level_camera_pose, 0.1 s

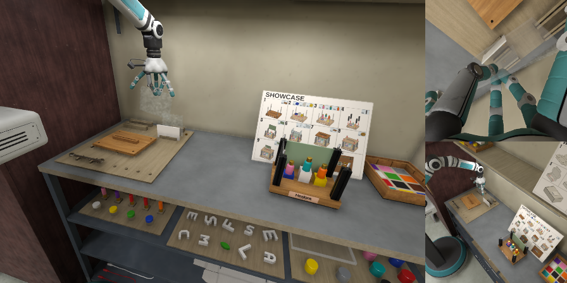R -244 233 912, 0 100 0, 41 0 91, 0, tips 0 -8 147, 112 -36 130, 6 6 147, -4 6 150, -110 -36 131. Base. Camera 486, 3 46 89, 100 -6 0
R439558478500600500541500591000t500500500i500500500m500500500r500500500l500500500 B500500500

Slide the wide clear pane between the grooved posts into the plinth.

R440558478500600500541500591022t500526481m484481482r517476480l498499498 B500450500
